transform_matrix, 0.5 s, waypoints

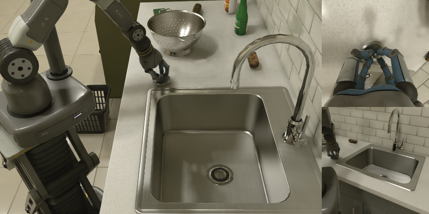R 119 457 945, 9 39 -92, 83 48 28, 16, tips 0 -14 123, 15 0 123, 0 16 123, -15 0 123. Camera 937 -257 1695, -58 50 -64, 68 73 -4
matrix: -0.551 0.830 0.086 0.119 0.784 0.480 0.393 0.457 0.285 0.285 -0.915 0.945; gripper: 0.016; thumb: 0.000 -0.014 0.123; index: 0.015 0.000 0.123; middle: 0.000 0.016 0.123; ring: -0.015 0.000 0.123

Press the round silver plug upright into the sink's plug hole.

matrix: -0.408 0.900 0.156 0.199 0.870 0.331 0.366 0.436 0.278 0.285 -0.917 1.003; gripper: 0.001; thumb: 0.000 -0.006 0.119; index: 0.004 0.000 0.117; middle: 0.000 0.003 0.117; ring: -0.004 0.000 0.117
